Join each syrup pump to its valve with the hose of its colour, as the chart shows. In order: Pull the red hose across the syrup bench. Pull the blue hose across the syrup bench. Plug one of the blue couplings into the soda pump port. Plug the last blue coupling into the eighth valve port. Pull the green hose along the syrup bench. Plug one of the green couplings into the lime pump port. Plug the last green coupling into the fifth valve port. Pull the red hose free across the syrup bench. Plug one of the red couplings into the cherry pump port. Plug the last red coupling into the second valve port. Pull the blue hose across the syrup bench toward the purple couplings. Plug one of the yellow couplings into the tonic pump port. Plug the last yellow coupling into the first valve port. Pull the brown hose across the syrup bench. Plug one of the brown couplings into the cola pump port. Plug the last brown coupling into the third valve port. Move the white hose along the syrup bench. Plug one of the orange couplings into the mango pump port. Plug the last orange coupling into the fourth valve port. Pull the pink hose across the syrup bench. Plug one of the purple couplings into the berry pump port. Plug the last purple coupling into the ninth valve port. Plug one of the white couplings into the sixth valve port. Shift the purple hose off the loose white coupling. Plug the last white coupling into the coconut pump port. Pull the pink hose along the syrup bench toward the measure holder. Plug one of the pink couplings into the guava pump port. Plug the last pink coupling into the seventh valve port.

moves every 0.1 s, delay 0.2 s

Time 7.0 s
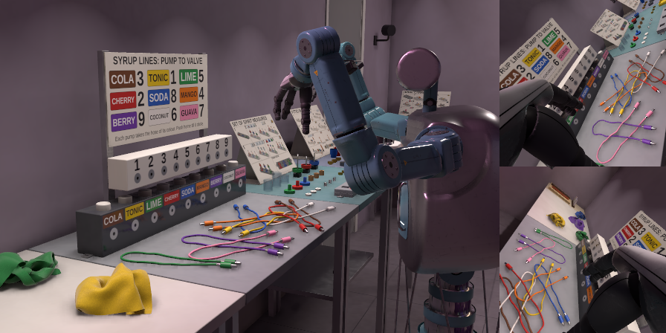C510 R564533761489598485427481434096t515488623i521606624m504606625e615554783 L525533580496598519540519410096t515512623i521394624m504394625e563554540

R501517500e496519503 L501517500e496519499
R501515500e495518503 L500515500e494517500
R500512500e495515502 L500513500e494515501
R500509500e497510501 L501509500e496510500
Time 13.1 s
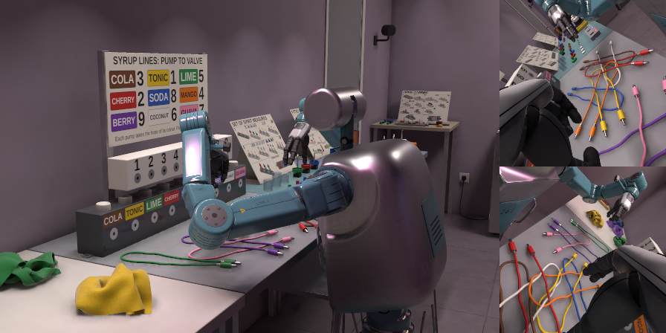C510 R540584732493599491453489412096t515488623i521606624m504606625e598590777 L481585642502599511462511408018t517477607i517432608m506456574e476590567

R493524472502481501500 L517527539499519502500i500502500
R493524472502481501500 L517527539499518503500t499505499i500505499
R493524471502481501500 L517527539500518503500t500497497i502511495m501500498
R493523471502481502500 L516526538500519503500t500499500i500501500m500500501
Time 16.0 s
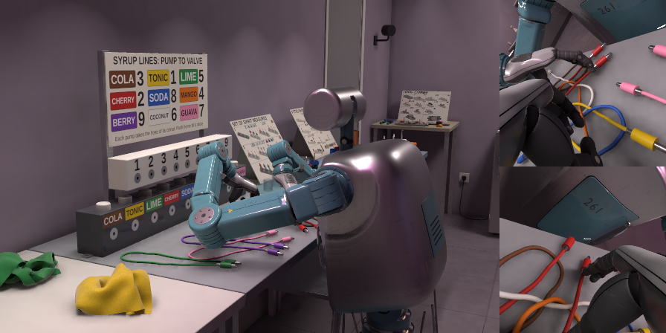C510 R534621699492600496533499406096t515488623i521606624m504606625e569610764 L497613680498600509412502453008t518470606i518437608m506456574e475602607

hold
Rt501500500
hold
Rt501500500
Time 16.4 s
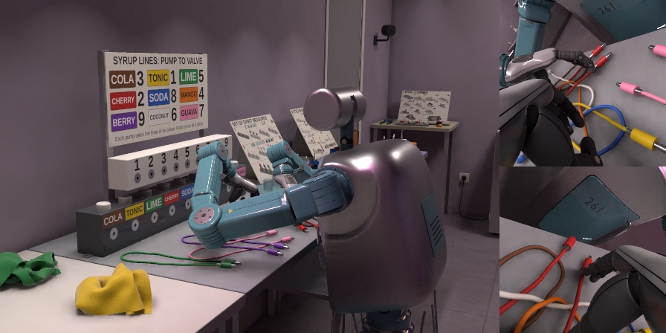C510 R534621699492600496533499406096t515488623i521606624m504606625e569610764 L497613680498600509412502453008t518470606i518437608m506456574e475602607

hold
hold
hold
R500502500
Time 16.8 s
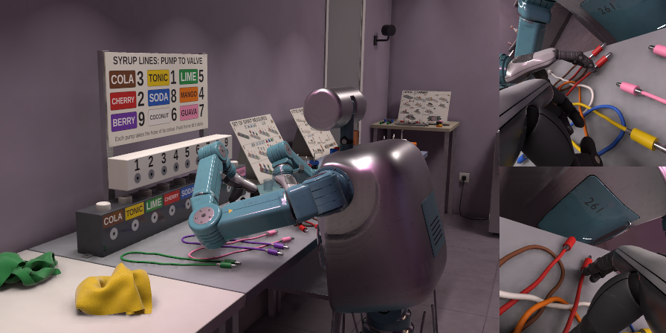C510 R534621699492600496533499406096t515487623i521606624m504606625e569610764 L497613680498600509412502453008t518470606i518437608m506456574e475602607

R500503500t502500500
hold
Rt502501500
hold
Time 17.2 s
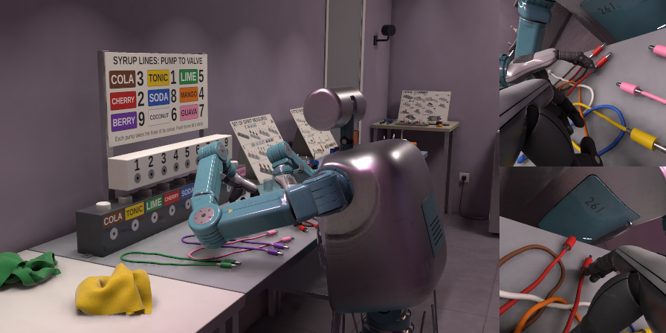C510 R534622699492600496533499406096t515487623i521606624m504606625e569611764 L497613680498600509412502453008t518470606i518437608m506456574e475602607

hold
hold
L500502500
L499515499
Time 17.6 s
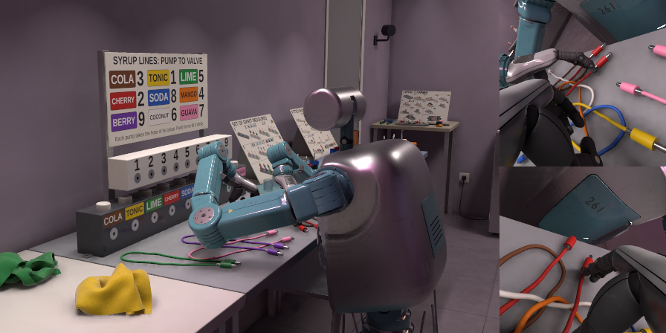C510 R534622699492600496533499406096t515487622i521606624m504606625e569611764 L497613680498600509412502453008t518470606i518437608m506456574e475602607

Rt502502500 L498528498
L499531498
Rt502503500 L500527499
Rt502504501 L500519500
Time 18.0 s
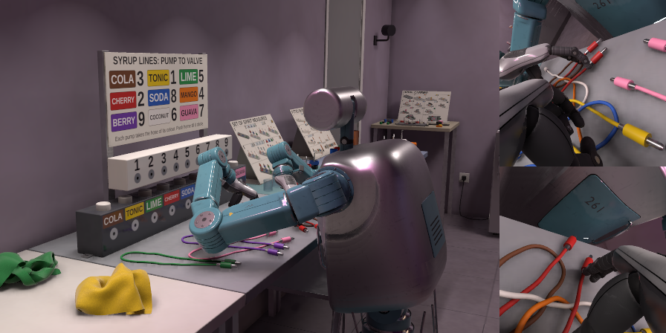C510 R533622699492600496533499406096t515487622i521606624m504606625e569611764 L496621679498600509412502453008t518470606i518437608m506456574e476607604

Rt502505501 L500511500
L500505500
Rt501504501i501499500
hold
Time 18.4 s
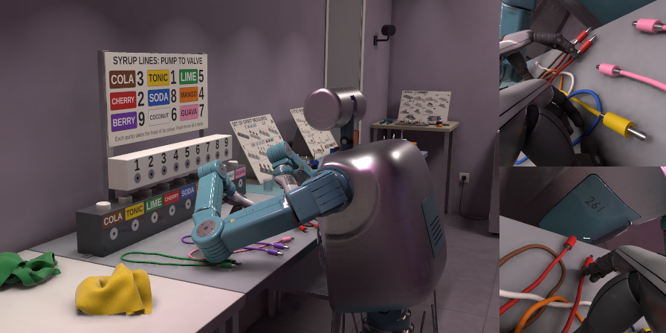C510 R534622699492600496533499406096t516489622i521607624m504606625e570611764 L496628679497600509412502453008t518470606i518437608m506456574e477610603

R500501500
Ri500499501 Lt500499500i500502500
Lt499495500i500505500
hold
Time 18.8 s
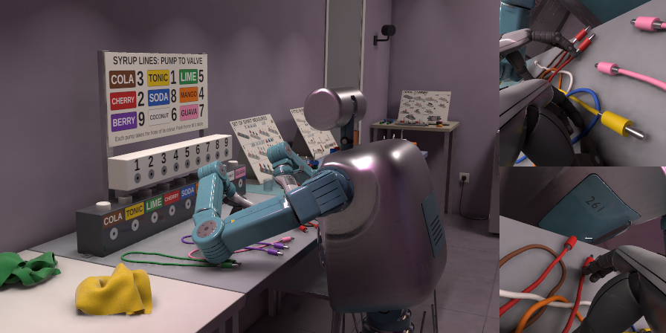C510 R534622699492600496533499406096t516489622i522607624m504606625e570611764 L496628679497600509412502452008t518470606i518437608m506456574e477610603

Lt500496500i501505500
Ri499499500 Li500505500
Li500505500
Lt500498500i501505500
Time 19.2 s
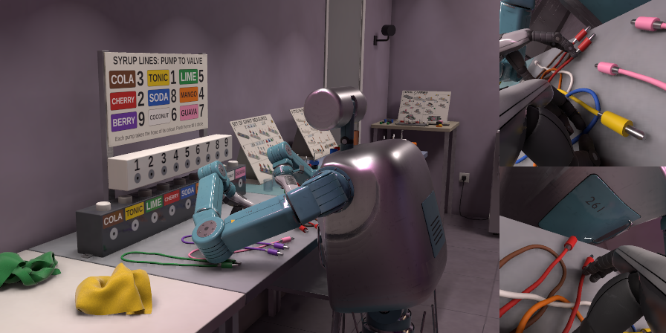C510 R534622699492600496533499406096t516490622i522606624m504606625e570611764 L496628679497600509412502452001t517465606i519442608m506456574e477610603

Lt500498500i501505499
Lt500497500i501505499
Ri500498501 Lt500497500i501505498
Rt500503501 Lt500496500i501505498
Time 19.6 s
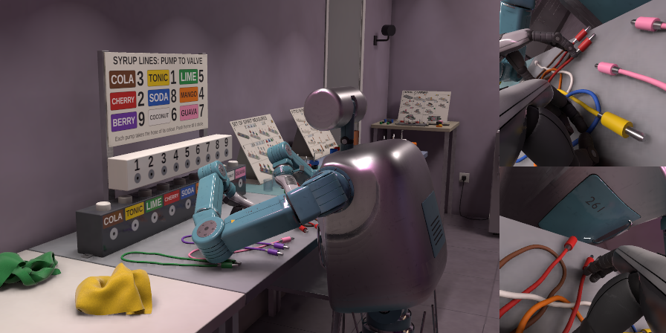C510 R534622699492600496533499406096t516489622i521606624m504606625e570611764 L496628679497600509412502452000t518463606i519447608m506456574e477610603

Ri500496501 Lt500499499i500503498
Lt500495497i500506496m500500498
Ri500496501 Lt501492495i502509494m500500497
Lt501490495i502510494m500500497
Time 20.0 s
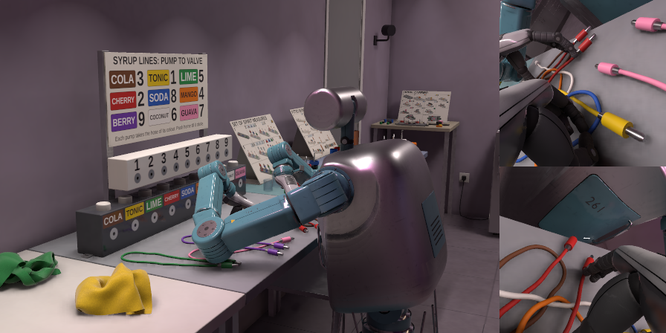C510 R534622699492600496533499406096t515489622i521604624m504606625e570611764 L496628679497600509412502452000t518463607i519448609m506456574e477610603

Ri501495501 Lm500500497
Rt501503500 Lm500500497
Ri500495501 Lm500500497
Ri500495501 Lm500500497
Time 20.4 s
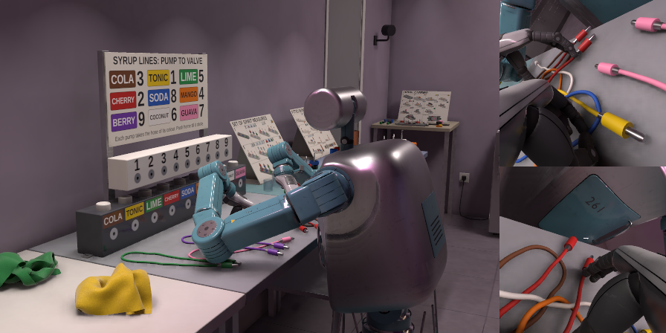C510 R534622699492600496533499406096t515489623i521602625m504606625e570611764 L496628679497600509412502452000t518463607i520448609m506456570e477610603

Rt501503501 Li501510493m500500497
Ri499494502 L500496500m500500497
L501485499m500500497
Ri499494502 L502472495502500501500
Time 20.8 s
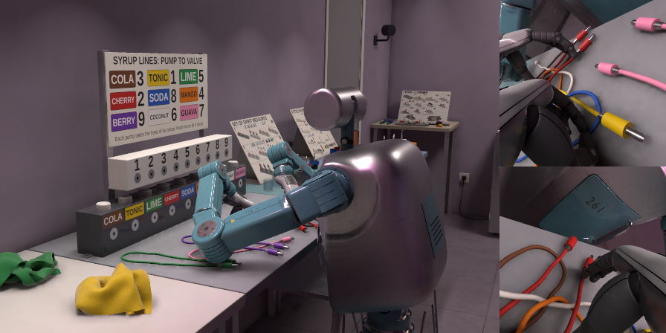C510 R534622699492600496533499406096t516490622i522599625m504606625e570611764 L496628679497600509412502452000t518463607i520448609m506456566e477610603

L504461488504500501500m500499498
Rt500502500i500495501 L505457484505500501500
Ri500496500 L505455484506500501500
Ri500498500 L505454485506500501500
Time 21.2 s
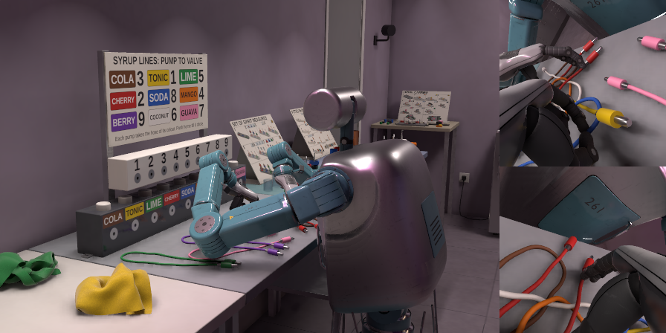C510 R534622699492600496533499406096t516490623i521597627m504606625e570611764 L498614676496599513412503453000t518463607i520448609m506456563e475604602

L504454486507500500500
Ri499499500 L503455486507500500500
Rt500502501 L503454487507500501500
L503454488508499501500
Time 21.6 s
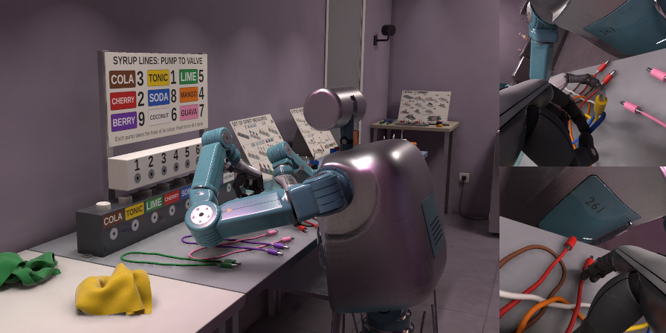C510 R534622699492600496533499406096t516491622i521598626m504606625e570611764 L499595670495597523412506453000t518463607i520448609m506455563e472596599

L503454488508499501500
Rt500502500i500498500 L502454488508500501500
L502454489508500501500e498472497
Ri501497501 L503453490508499501500
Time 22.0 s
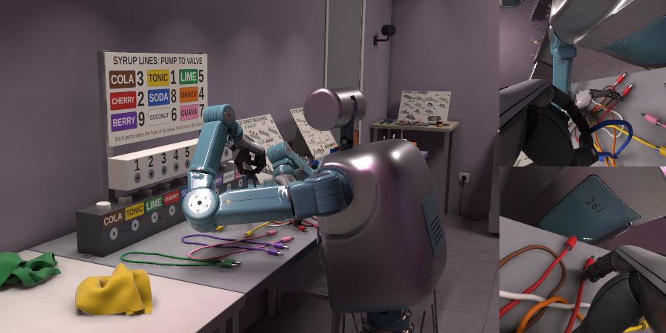C510 R534622699492600496533499406096t516491623i520598626m504606625e570611764 L501575665492594534412510453000t518463607i520448609m506455563e470585599

L502452490508499501500
Ri500495501 L502452491508499501500
L502452492508499501500
L502452493508499501500
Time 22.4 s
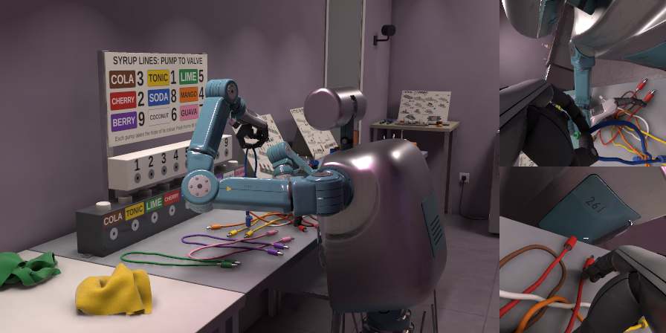C510 R534622699492600496533499406096t516491623i521598626m504606625e570611764 L502554661491589544413514453000t518463607i520448609m506455563e470572598

L502451494508498502500
Ri500496501 L501451494509498502500
L501451494509498501500
L501453494509499501500
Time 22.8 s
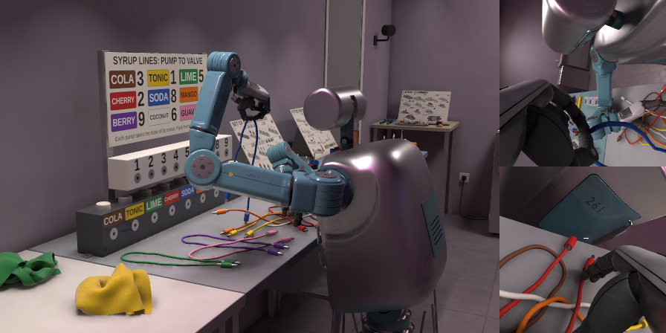C510 R534622699492600496533499406096t516491622i521597626m504606625e570611764 L503533658487583554413517453000t518463607i520448609m506455563e473558600

Ri500496501 L502456495508499501500
L501468497506498501500
L500485499
hold
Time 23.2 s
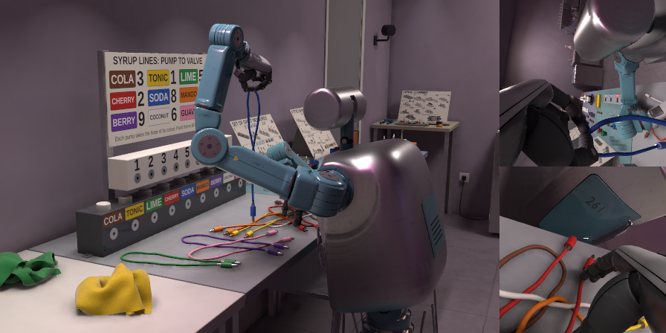C510 R534622699492600496533499406096t516491622i521596627m504606625e570611764 L503513656486576563414522454000t518463607i520448609m506455563e477546601

Ri499497500
hold
Ri499498500
hold
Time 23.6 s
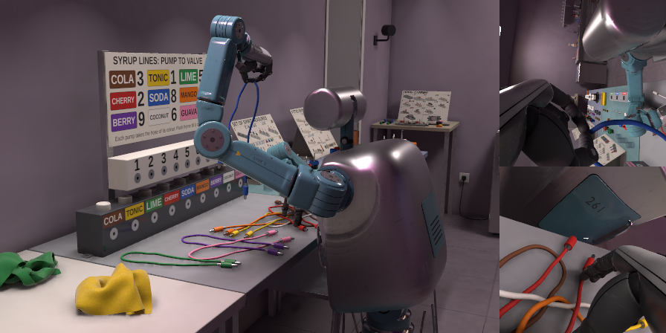C510 R534622699492600496533499406095t516491622i521596626m504606625e570611764 L503511656485575564414522454000t518463607i520448609m506455563e477546600

hold
hold
Ri500497501
hold
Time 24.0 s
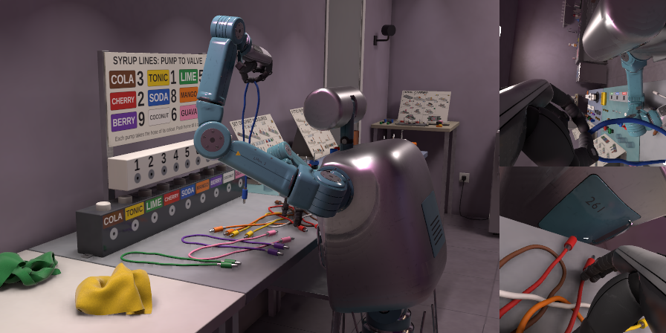C510 R534622699492600496533499406096t516491623i520596626m504606625e570611764 L503511656485575564414522454000t518463607i520448609m506455563e477546600

hold
hold
hold
Ri500498500
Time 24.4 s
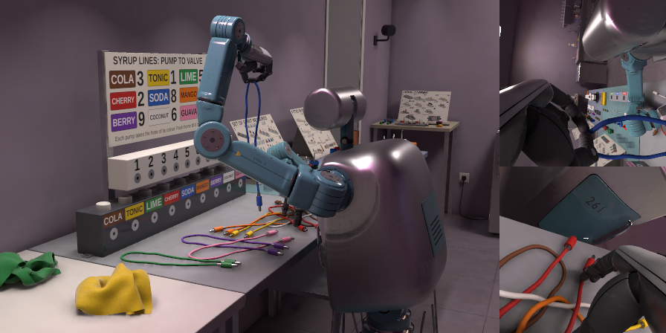C510 R534622699492600496533499406095t516491623i520596627m504606625e570611764 L503511656485575564414522454000t518463607i520448609m506455563e477546600

Ri500499500
hold
Ri501499500
hold
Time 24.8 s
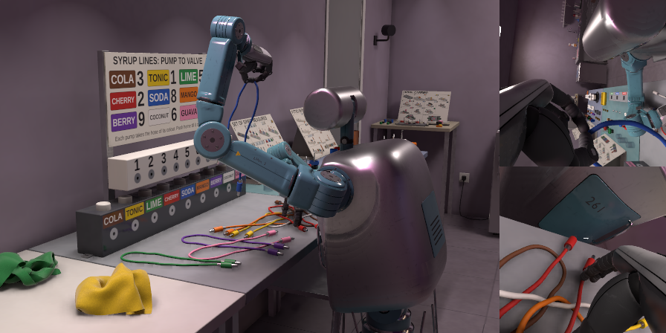C510 R534622699492600496533499406096t516491623i520596626m504606625e570611764 L503511656485575564414522454000t518463607i520448609m506455563e477546600

hold
hold
hold
hold
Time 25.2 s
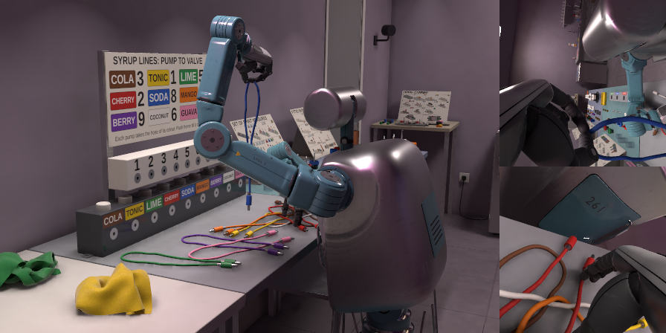C510 R534622699492600496533499406096t516491623i521597626m504606625e570611764 L503511656485575564414522454000t518463607i520448609m506455563e477546600

Ri499498500
Ri499498501
Ri499497501
hold
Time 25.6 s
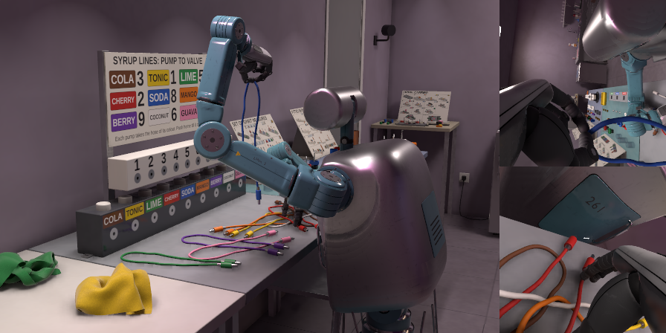C510 R534622699492600496533499406096t516491623i521597626m504606625e570611764 L503511656485575564414522454000t518463607i520448609m506455563e477546600

hold
Ri500498500
Rt499502500
Ri500499500
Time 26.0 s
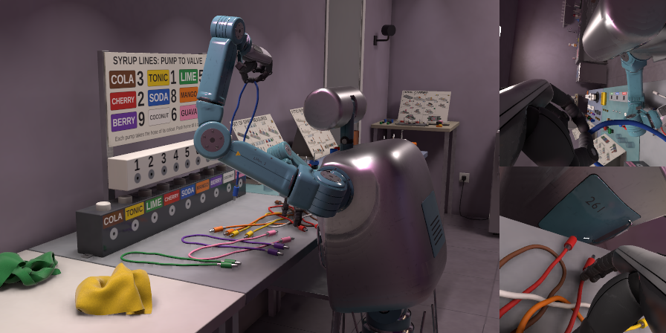C510 R534622699492600496533499406095t516491623i520596627m504606625e570611764 L503511656485575564414522454000t518463607i520448609m506455563e477546600

hold
hold
hold
Rt500502501
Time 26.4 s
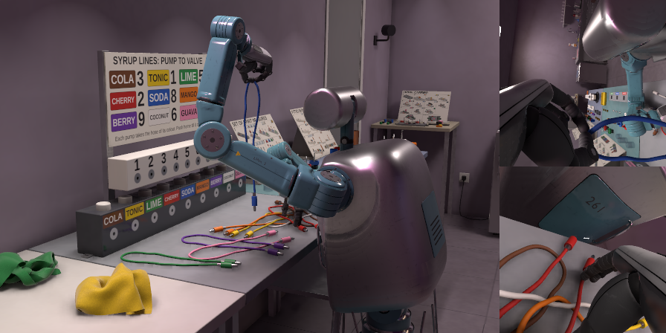C510 R534622699492600496533499406096t515491622i521597626m504606625e570611764 L503511656485575564414522454000t518463607i520448609m506455563e477546600

hold
hold
Rt500502500i500498501
Rt501501500
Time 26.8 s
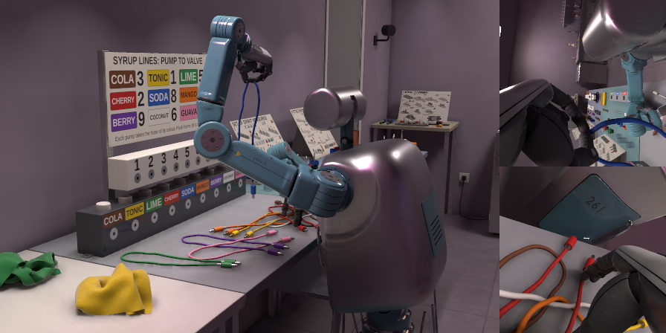C510 R534622699492600496533499406096t515491623i521597626m504606625e570611764 L503511656485575564414522454000t518463607i520448609m506455563e477546600

hold
Rt501502500
Ri501500499
Ri501501499
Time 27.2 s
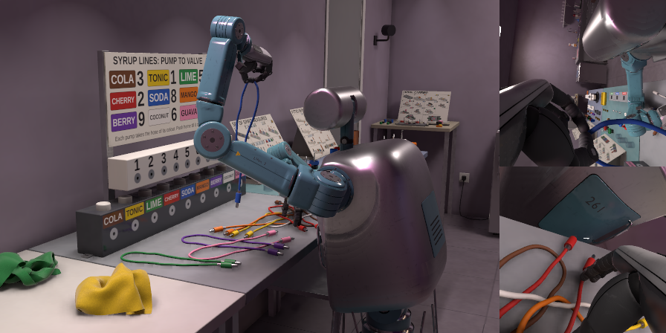C510 R534622699492600496533499406095t516491623i520596627m504606625e570611764 L503511656485575564414522454000t518463607i520448609m506455563e477546600

Ri501502499
Ri500501500
hold
Ri500499500
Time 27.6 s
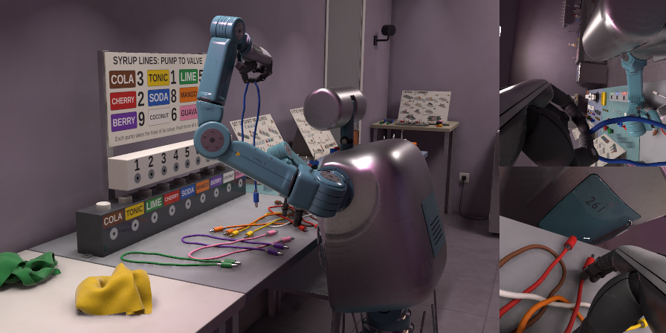C510 R534622699492600496533499406095t516492622i521597626m504606625e570611764 L503511656485575564414522454000t518463607i520448609m506455563e477546600

Ri500499500
hold
hold
Ri499498501
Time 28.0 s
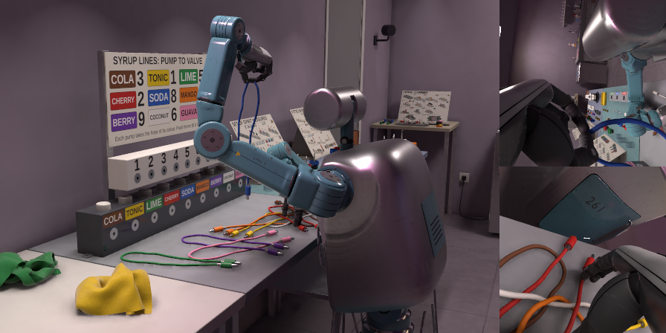C510 R534622699492600496533499406095t516492622i521597626m504606625e570611764 L503511656485575564414522454000t518463607i520448609m506455563e477546600

hold
Rt501501501i500497501
Ri500498500
hold
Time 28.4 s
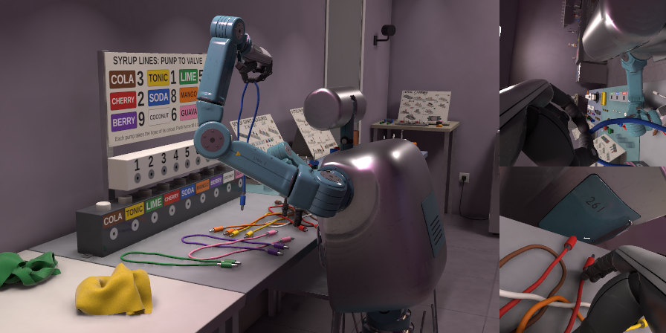C510 R534622699492600496533499406095t516492622i520597627m504606625e570611764 L503511656485575564414522454000t518463607i520448609m506455563e477546600

Rt501501500i500499500
Ri500499500
hold
Ri500499500
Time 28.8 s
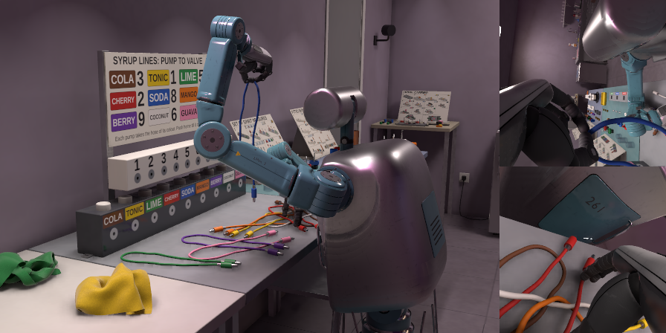C510 R534622699492600496533499406095t517491623i521596626m504606625e570611764 L503511656485575564414522454000t518463607i520448609m506455563e477546600

hold
hold
Ri500498501
hold
